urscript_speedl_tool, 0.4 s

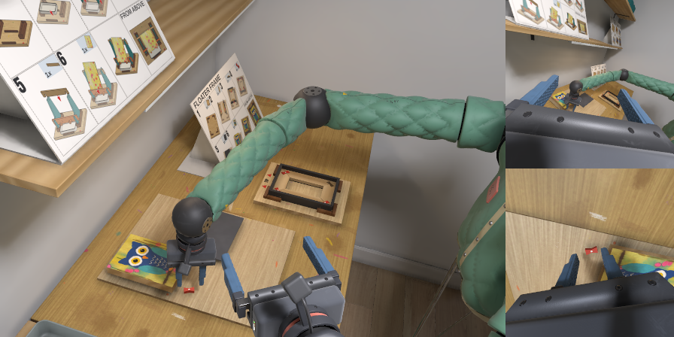R -61 945 789, 0 100 -1, -99 0 -16, 42. L 72 501 471, -30 7 95, 95 -6 31, 110. Base. Camera 1008, 6 60 80, 100 -10 0

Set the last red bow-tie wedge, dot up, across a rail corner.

speedl(in_tool([0.007, 0.005, 0.052, -0.01, -0.01, 0.02]), a=5) # right
rq_move(174) # right
speedl(in_tool([-0.001, -0.001, -0.001, 0.00, 0.00, 0.00]), a=5) # left
rq_move(0) # left
set_base([0.000, 0.000, 0.000])
